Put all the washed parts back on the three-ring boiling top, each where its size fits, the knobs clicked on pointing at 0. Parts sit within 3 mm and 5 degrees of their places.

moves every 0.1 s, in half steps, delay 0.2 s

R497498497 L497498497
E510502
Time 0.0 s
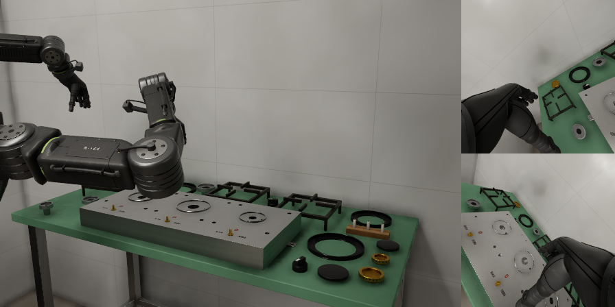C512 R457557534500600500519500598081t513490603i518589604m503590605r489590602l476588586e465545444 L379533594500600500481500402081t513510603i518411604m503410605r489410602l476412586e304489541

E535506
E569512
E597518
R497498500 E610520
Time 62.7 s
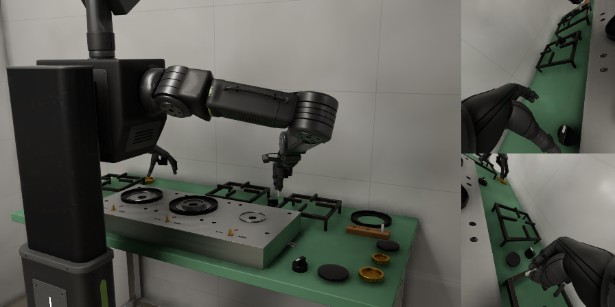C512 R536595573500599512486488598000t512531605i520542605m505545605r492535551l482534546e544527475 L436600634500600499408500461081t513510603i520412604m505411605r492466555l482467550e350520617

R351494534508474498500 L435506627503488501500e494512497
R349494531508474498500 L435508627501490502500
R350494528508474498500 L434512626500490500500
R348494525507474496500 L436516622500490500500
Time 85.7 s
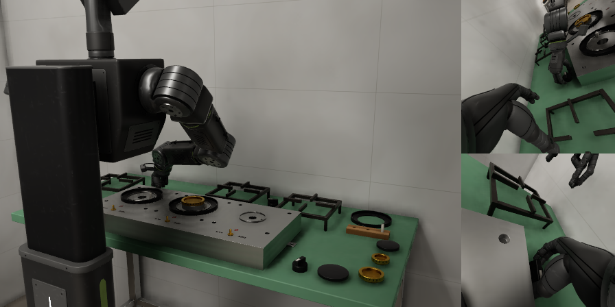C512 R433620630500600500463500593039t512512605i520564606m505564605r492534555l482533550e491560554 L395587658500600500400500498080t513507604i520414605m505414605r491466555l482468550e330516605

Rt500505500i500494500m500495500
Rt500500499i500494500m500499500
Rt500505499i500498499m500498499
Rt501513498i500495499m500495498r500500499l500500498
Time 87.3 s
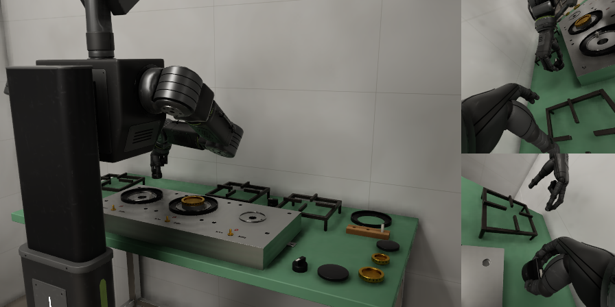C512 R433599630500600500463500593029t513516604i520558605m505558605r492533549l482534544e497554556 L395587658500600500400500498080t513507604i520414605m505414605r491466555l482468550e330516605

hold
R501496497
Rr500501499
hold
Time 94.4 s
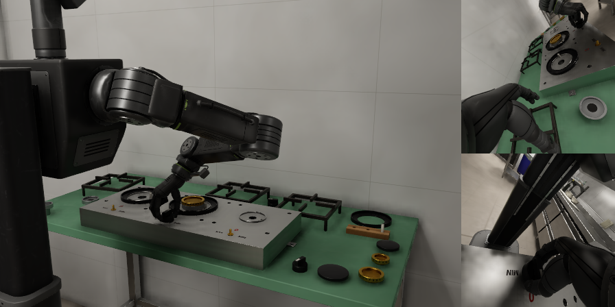C512 R455605536498600500411499454032t513515604i520560605m505559605r492535547l482535543e518541493 L378587625500600500400500498080t513507604i520414605m505414605r491466555l482468550e313516572

Rt500495500i500507500m500507500r500500501l500500501
Rt500494500i500508500m500509500l501498502
Rt500496500m500507500r500499505l500498504
Rt500499500r500499504l500499503
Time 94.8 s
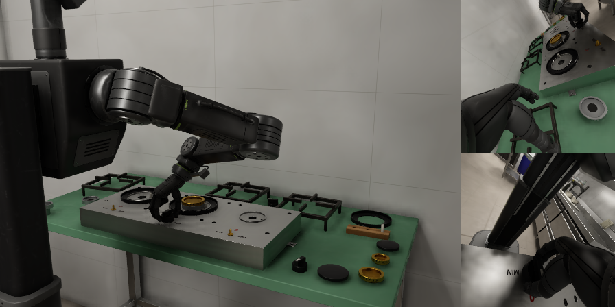C512 R455605536498600500411499454037t512513605i520562605m505562605r492535547l482535543e518541493 L378587625500600500400500498080t513507604i520414605m505414605r491466555l482468550e313516572

hold
Rr500500504l501500501
Rl501500501
Rl500500501
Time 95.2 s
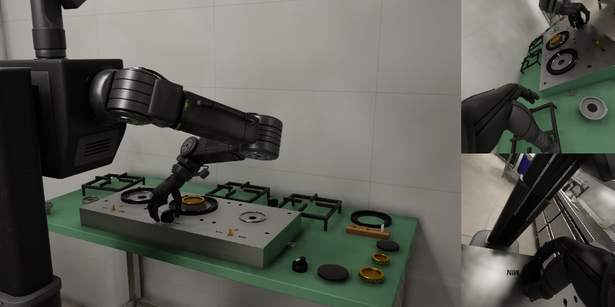C512 R455605536498600500411499454047t512509605i520569605m505569605r492534552l482533547e518541493 L378586625500600500400500498080t513507604i520414605m505414605r491466555l482468550e313516572

Rl500500501
Rr500500501l500500501
Rl500500501
R501498497l500500501
Rl500500501
R501496497
R501482497
R501466497500502500500t500503500i500497500m500497500
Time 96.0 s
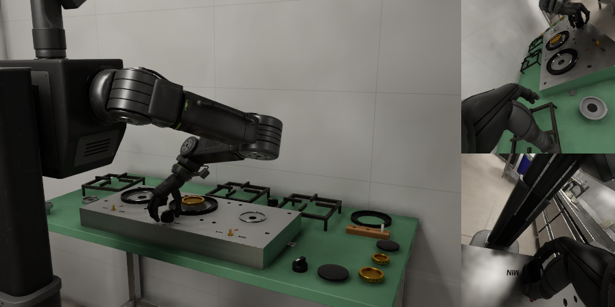C512 R455605536498600500411499454047t512509605i520569605m505569605r492534555l482533549e518541493 L378586625500600500400500498080t513507604i520414605m505414605r491466555l482468550e313516572

R501460497500506500500t500509500i500491500m500491500
R501464497500514500500t500502500i500499500m500499500
R501474497500524500500t501508499i499496499m500496499r500500499
R501480497500534500500t500503500i500496500m500496500r499500500
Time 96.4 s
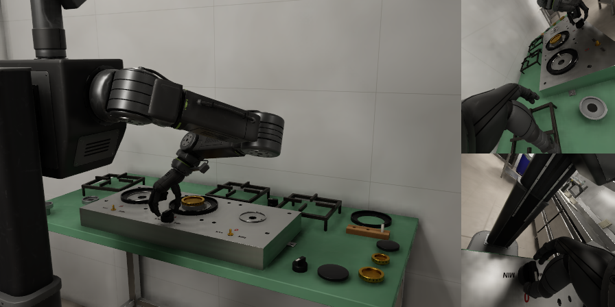C512 R455600536498600500411499455038t512514605i520564605m505564605r492534556l482533549e519540493 L378587625500600500400500498080t513507604i520414605m505414605r491466555l482468550e313516572

R501484497500542500500t500504500i500495500m500495500r499500500e515488470
R499486498500546500500t500503500i500496500m500496500r500500501e516488468
R499486498500548500500t500504500r501500500e516488468
R502488499500550500500t501511498i499495499m500495499r501501498l501500499e515488466
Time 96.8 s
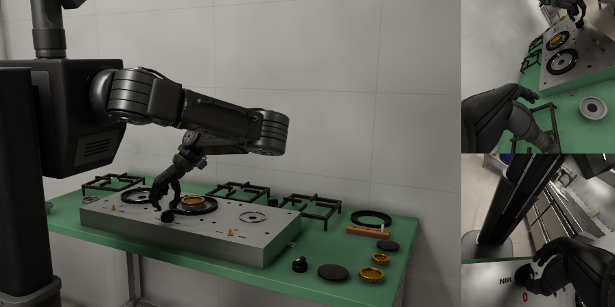C512 R455597536499600500404499472030t513518604i520560605m505560605r491534555l482533549e522538489 L378586625500600500400500498080t513507604i520414605m505414605r491466555l482468550e313516572

R502488499500550500500t499500500i499500500m500499500r500501500l501500501
R502488499500550500500t500506498i500496499m500496499r500500499l501500500
R500486500500550500500t499496501i501501501m500501501r500500501l500500501
R502486499500550500500
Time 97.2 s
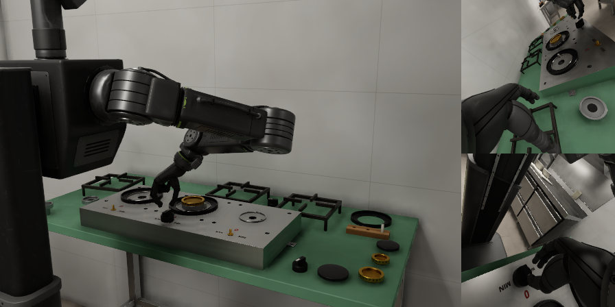C512 R455595536499600500400499496019t513525604i519557605m505557605r492534554l482533549e524536484 L378586625500600500400500498080t513507604i520414605m505414605r491466555l482468550e313516572

R501486502500550500500t500496501r500500501
R501488502500548500500
R501488502500544500500
R500490500500540500500
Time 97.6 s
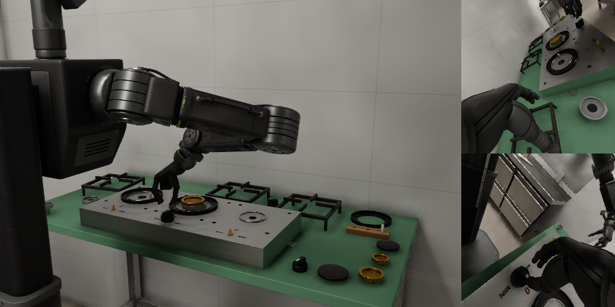C512 R455593537500600500404500527024t512521604i520558606m505558606r492534556l482533550e526535479 L378586625500600500400500498080t513507604i520414605m505414605r491466555l482468550e313516572

R502492499500532500500
R502494499500524500500
hold
hold
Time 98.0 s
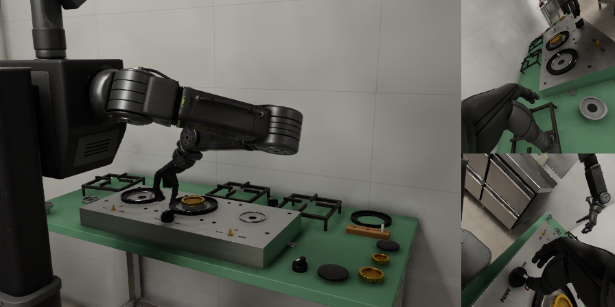C512 R455592537500600500411500546024t513521604i520558606m505558606r492534556l482533550e527534475 L378586625500600500400500498080t513507604i520414605m505414605r491466555l482468550e313516572

hold
hold
hold
R500512496500502500500
R499524494
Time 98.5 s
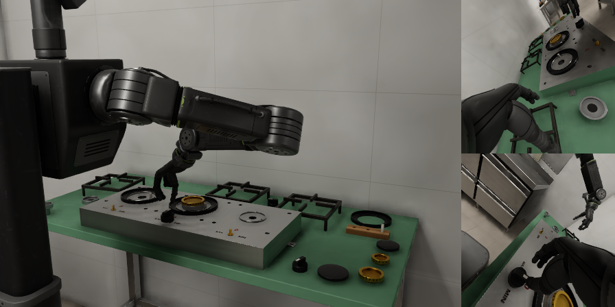C512 R455592537500600500413500550024t513521604i520558606m505558606r492534556l482533550e527534475 L378586625500600500400500498080t513507604i520414605m505414605r491466555l482468550e313516572

R497536495
R498540497t500503500i500496500m500496500
R498540497t500505500i500494500m500494500
R500536496t500505500i500494499
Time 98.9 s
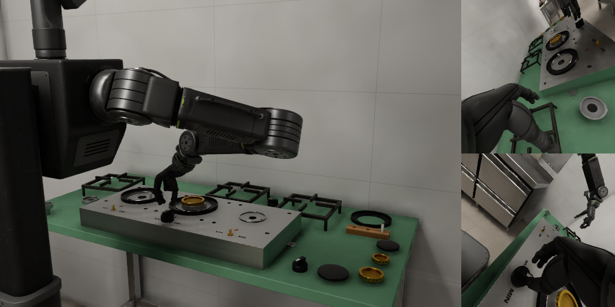C512 R455595537500600500414500551024t513521604i520558606m505558606r492534556l482533550e527536474 L378586625500600500400500498080t513507604i520414605m505414605r491466555l482468550e313516572

R501526497t500504500i500493499m500494499
Rt500504500i500494500m500494500
Rt500504500m500495500
Rt500499500m501500500
